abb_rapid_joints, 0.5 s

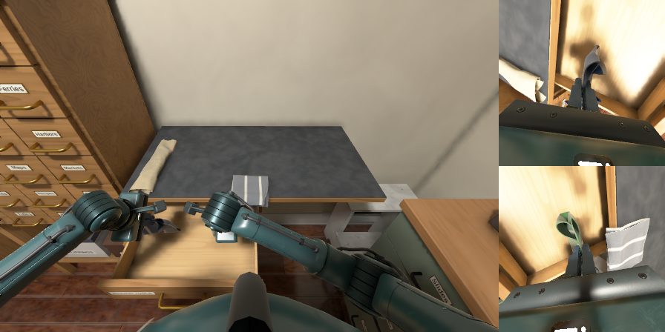R joints 37 2 -65 97 9 -99 -24, 436 52 872, 46 0 -89, 89 1 46, 5. L joints 9 51 -25 121 33 -78 -50, 438 287 875, 47 0 -88, -88 0 -47, 4. Torso joints 445. Base. Head 0 42. Camera 113 0 1379, 74 0 -67, 0 -100 0
T_ROB_R: MoveAbsJ [36.6,1.6,-65.1,96.6,8.8,-99.1,-24.1], vmax, fine, tool0;
T_ROB_R: g_MoveTo 4.6;
T_ROB_L: MoveAbsJ [9.3,51.0,-25.4,120.6,32.7,-77.5,-50.3], vmax, fine, tool0;
T_ROB_L: g_MoveTo 4.3;
Set_torso [444.6];
Set_base [0.0,0.0,0.0];
Set_head [0.1,42.1];

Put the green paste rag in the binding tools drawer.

T_ROB_R: MoveAbsJ [34.4,2.1,-66.0,95.4,8.8,-97.2,-23.5], vmax, fine, tool0;
T_ROB_R: g_MoveTo 4.8;
T_ROB_L: MoveAbsJ [6.7,50.8,-26.6,119.2,31.3,-75.2,-50.0], vmax, fine, tool0;
T_ROB_L: g_MoveTo 4.6;
Set_base [0.1,0.0,0.0];
